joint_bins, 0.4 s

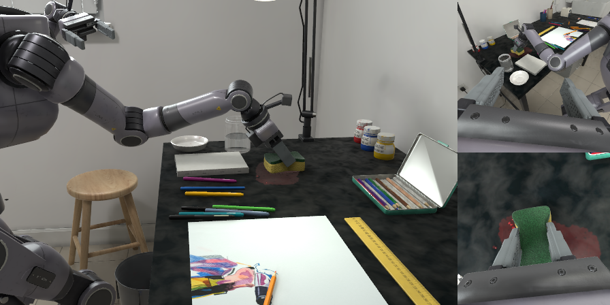R joints 50 -8 56 90 -31 -77 158, 532 -531 784, 50 -34 -80, -61 -79 -5, 43. L joints 53 25 -20 112 -80 82 -36, 399 49 1062, -1 -94 -33, -97 9 -23, 94. Torso joints 268. Camera -412 -1098 1158, 74 59 -32, 62 -78 0

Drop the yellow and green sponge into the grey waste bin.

128 123 115 115 114 138 147 111 128 128 128 128 128 128 128 255 128
